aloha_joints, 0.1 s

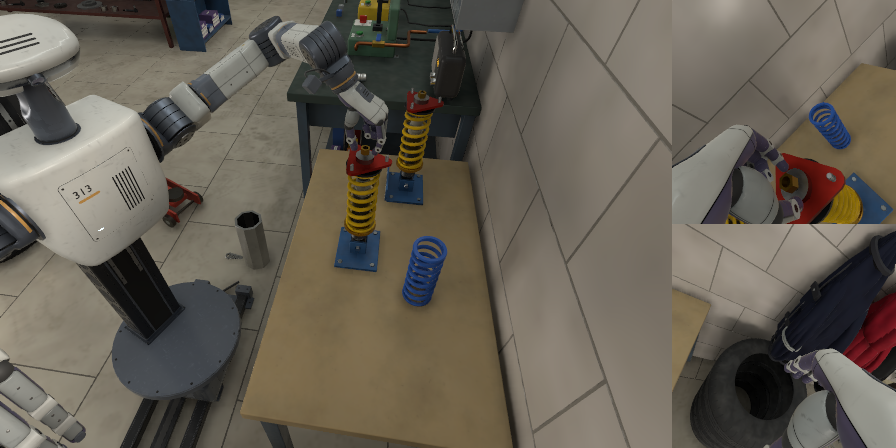R joints 129 51 -84 84 -89 98 -147, 546 -302 494, 0 0 -100, 100 0 0, 96, tips 15 -12 123, 21 106 124, 4 106 125, -13 107 122, -28 104 102. L joints 142 66 -118 103 88 -79 45, 538 368 357, 0 -1 -100, -98 -18 1, 19, tips 15 -23 125, 15 -70 125, 7 -44 74, -10 -40 66, -22 -39 60. Torso joints 542. Base. Camera 838 -258 840, -35 59 -73, 86 52 0
[2.478, 1.146, -2.059, 1.795, 1.544, -1.376, 0.782, 0.20, 0.015, -0.023, 0.125, 0.015, -0.070, 0.125, 0.007, -0.044, 0.074, -0.010, -0.040, 0.066, -0.022, -0.039, 0.060, 2.255, 0.887, -1.472, 1.469, -1.558, 1.702, -2.558, 1.00, 0.015, -0.012, 0.123, 0.021, 0.106, 0.124, 0.004, 0.106, 0.125, -0.013, 0.107, 0.122, -0.028, 0.104, 0.102, 0.542, 0.000, 0.000, 0.000]

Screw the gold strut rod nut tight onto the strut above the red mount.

[2.497, 0.997, -2.130, 1.801, 1.439, -1.592, 1.351, 0.20, 0.015, -0.023, 0.124, 0.016, -0.070, 0.125, 0.007, -0.044, 0.074, -0.010, -0.040, 0.065, -0.022, -0.039, 0.060, 2.254, 0.888, -1.473, 1.470, -1.559, 1.700, -2.558, 1.00, 0.015, -0.012, 0.123, 0.021, 0.106, 0.124, 0.004, 0.106, 0.125, -0.013, 0.107, 0.122, -0.028, 0.104, 0.102, 0.543, 0.000, 0.000, 0.000]
